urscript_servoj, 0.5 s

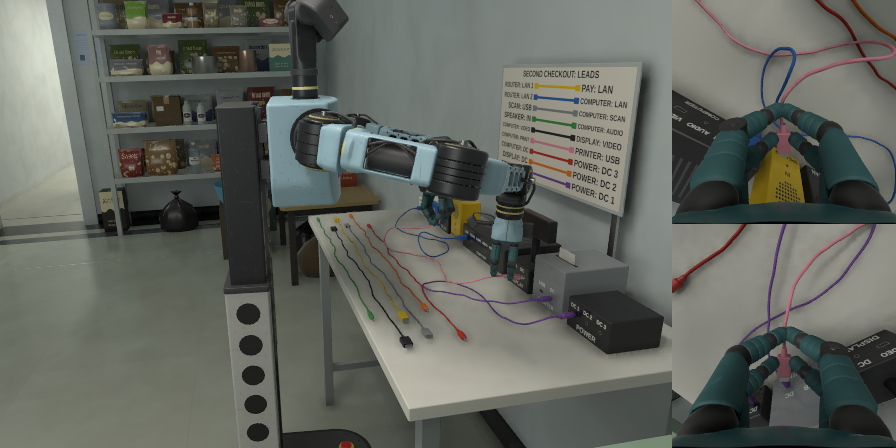R joints 81 40 -96 92 85 -79 -12, 487 -165 93, -5 2 -100, 42 91 0, 0, tips 19 -2 131, 19 7 132, -19 13 131, -19 -13 131. L joints 67 60 -79 106 79 -85 -3, 444 255 100, -4 -3 -100, -66 75 0, 0, tips 18 3 131, 19 -6 132, -19 -13 130, -19 13 130. Torso joints 770. Base. Camera 15 -1264 560, 8 95 -29, 100 -9 -3
servoj([1.4174, 0.6991, -1.6835, 1.6102, 1.4911, -1.3765, -0.2143]) # right
rq_move(255) # right
set_thumb([0.019, -0.002, 0.131]) # right
set_index([0.019, 0.007, 0.132]) # right
set_middle([-0.019, 0.013, 0.131]) # right
set_ring([-0.019, -0.013, 0.131]) # right
servoj([1.1620, 1.0441, -1.3782, 1.8583, 1.3746, -1.4765, -0.0482]) # left
rq_move(255) # left
set_thumb([0.018, 0.003, 0.131]) # left
set_index([0.019, -0.006, 0.132]) # left
set_middle([-0.019, -0.013, 0.130]) # left
set_ring([-0.019, 0.013, 0.130]) # left
set_torso([0.770])
set_base([0.000, 0.000, 0.0000])

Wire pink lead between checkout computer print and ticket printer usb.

servoj([1.3794, 0.6738, -1.7038, 1.5569, 1.4589, -1.3458, -0.5738]) # right
rq_move(254) # right
set_thumb([0.019, 0.028, 0.107]) # right
set_index([0.019, -0.039, 0.091]) # right
set_middle([-0.019, -0.030, 0.096]) # right
set_ring([-0.019, 0.030, 0.097]) # right
servoj([1.1899, 0.6874, -1.4225, 1.7356, 1.3089, -1.5383, -0.2464]) # left
set_thumb([0.018, -0.028, 0.107]) # left
set_index([0.019, 0.037, 0.092]) # left
set_middle([-0.019, 0.029, 0.097]) # left
set_ring([-0.019, -0.029, 0.098]) # left
set_base([0.000, 0.000, -0.0001])
